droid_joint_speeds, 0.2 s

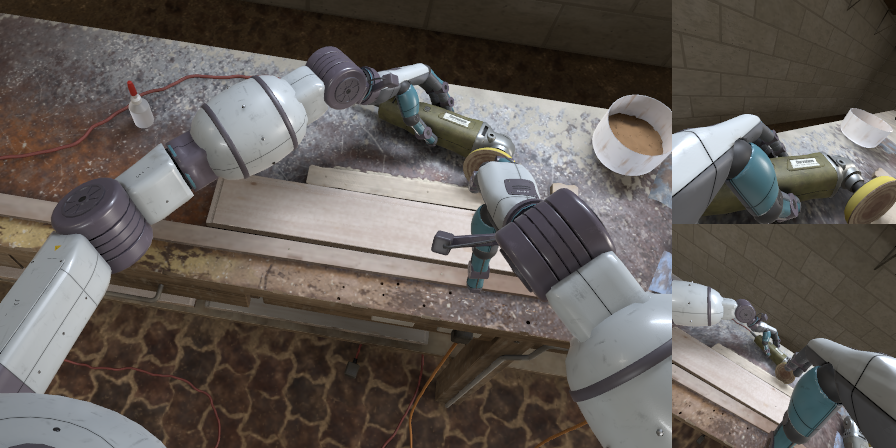R joints 42 110 17 128 94 -67 46, 586 -371 1082, 0 0 -100, 100 0 0, 119, tips 21 -14 152, 30 130 154, 6 130 155. L joints 108 -1 -66 53 77 -45 43, 930 -331 836, -25 -68 -69, -96 28 7, 51, tips 22 -17 153, 31 -90 154, 6 -88 154. Torso joints 273. Camera 197 -204 1839, 43 3 -90, 16 -99 5

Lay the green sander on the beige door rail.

[0.00, 0.00, 0.00, 0.00, 0.00, 0.00, 0.00, 0.00, 0.000, 0.000, 0.000, 0.000, 0.000, 0.000, 0.000, 0.000, 0.000, 0.00, 0.01, 0.00, 0.03, -0.01, -0.01, 0.02, 0.69, 0.000, 0.000, 0.000, 0.000, 0.000, 0.000, 0.000, 0.000, 0.000, 0.000]
